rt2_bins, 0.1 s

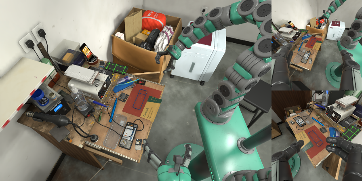R 385 -428 1028, 67 39 -63, 55 -83 8, 56, tips 0 -43 143, 12 30 132, -12 30 132. L 437 94 1205, -1 -87 -49, -100 5 -8, 126, tips 0 75 145, 12 -74 147, -12 -74 147. Camera 546 260 1786, -1 -56 -83, -100 2 0

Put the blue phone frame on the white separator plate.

0 140 128 113 124 134 137 177 128 132 125 128 125 128 128 125 128 128 128 128 128 128 128 0 128 128 128 128 128 128 128 128 128
